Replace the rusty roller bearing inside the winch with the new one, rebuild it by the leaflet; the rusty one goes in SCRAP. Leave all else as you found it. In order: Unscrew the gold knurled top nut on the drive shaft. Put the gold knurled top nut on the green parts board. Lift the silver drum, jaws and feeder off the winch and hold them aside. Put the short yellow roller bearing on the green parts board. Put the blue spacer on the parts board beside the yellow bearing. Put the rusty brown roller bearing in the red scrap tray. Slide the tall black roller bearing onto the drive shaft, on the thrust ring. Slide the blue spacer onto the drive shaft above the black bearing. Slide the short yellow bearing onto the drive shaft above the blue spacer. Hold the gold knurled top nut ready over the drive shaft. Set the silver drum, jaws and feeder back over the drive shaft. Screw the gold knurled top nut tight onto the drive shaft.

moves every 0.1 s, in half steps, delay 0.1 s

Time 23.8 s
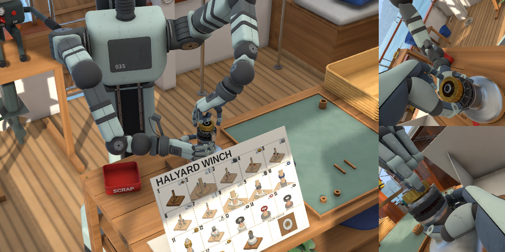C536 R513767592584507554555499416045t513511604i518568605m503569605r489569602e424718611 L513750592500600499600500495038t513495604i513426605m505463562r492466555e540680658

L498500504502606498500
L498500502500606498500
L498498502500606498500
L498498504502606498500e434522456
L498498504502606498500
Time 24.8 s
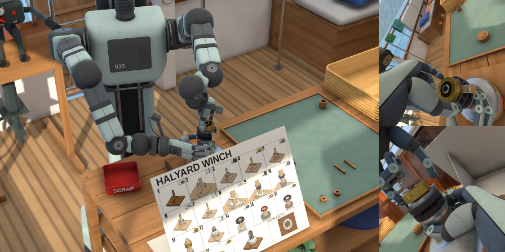C536 R513767592584507554555499416045t513511604i518568605m503569605r489569602e424718611 L513750592500600500454500411038t513495604i513426605m505463562r492466555e506687637

L500500504500502500500
hold
hold
L498498502500496500500t500496500i500504500
L500498502500494500500t500493500i500507500
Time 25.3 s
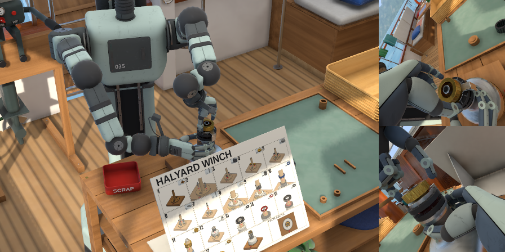C536 R513767592584507554555499416045t513511604i518568605m503569605r489569602e424718611 L513750592500600500446500416038t513495604i513426605m505463562r492466555e504687637

L500500502500490500500t500490500i500510500
L500500504500482500500t500493500
L498500504500468500500t500492499i500509499r500500499
L498500502500452500500t501482497i502520496m500500497r500500498
L496500502498428500500t503470490i504533489
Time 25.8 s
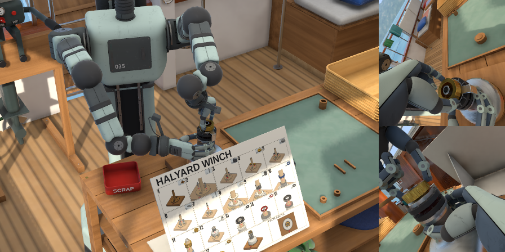C536 R513767592584507554555499416045t513511604i518568605m503569605r489569602e424718611 L513750592500600500460500409025t513486604i513434605m505463562r492466555e507687637

L496500502498406500500t503468489i504535487r500500498
L498500502500396500500t504466487i501538484m500500497r500500498
L500500502500396502500t507466487r500500498
L494500502498396502500t508466487m500500497r500500498
L492500500498396500500t507467488i502536486m500500497r500500498
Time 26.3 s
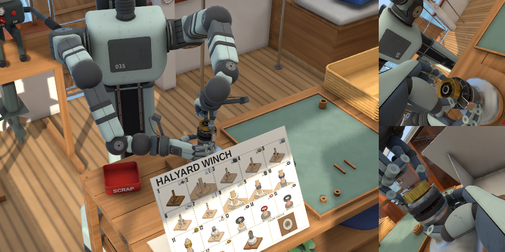C536 R513767592584507554555499416045t513511604i518568605m503568605r489569602e424718611 L514750593500600501542501409021t511483604i516436605m505463558r492466552e523687641

L494500498498396500500t504469489i502534488r500500498
L494500498498396500500t501471490i502531489m500500498r500500498
L496500498500396500500t499473492i503529491m500500498r500499498
Rt501538488r501493499 L496502498500396502500t498474492i501528491m500499498r500499498
L496502498498394502500i501527492e554490572
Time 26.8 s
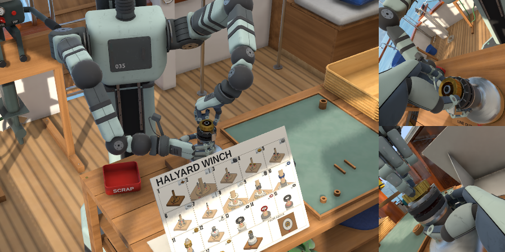C536 R513767592584507554555499416045t513511604i518568605m503569605r489569602e424718611 L513750593500600501599500484022t517484604i515436605m505463554r492466549e540681656

L496502498498396500500r500499498
L496502496498394500500t498474493
L498502496500394500500t498476493i503525493
L498502496500396500500t497477494i503523494e494480532
L500502496498396500500i504522494
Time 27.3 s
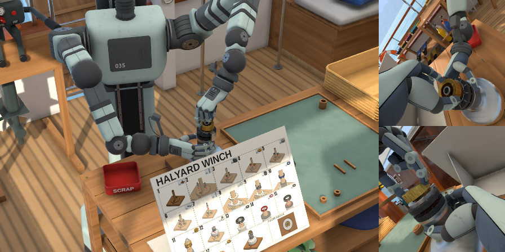C536 R513767592584507554555499416045t512511604i518568605m503569605r490570602e424718611 L513750593500600501568500574023t517485604i512437605m505462553r492464547e549677674

L502502498498394498500t497477494
L502502500500394498500
L502502500500394500500t498474493i502523493
L502502500500394500500t499472492i502525492
L504502500500394498500t500471492i502526492
